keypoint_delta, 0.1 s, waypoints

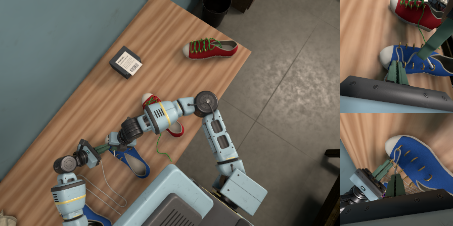R -240 1066 39, -49 81 -32, 86 50 -7, 2. L -291 1114 45, 59 71 37, 69 -21 -70, 3. Base. Camera 1175, 1 98 19, 100 -1 0

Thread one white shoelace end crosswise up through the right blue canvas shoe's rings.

R500500500504502499496498500 L500500500497501503503500497 B500500500
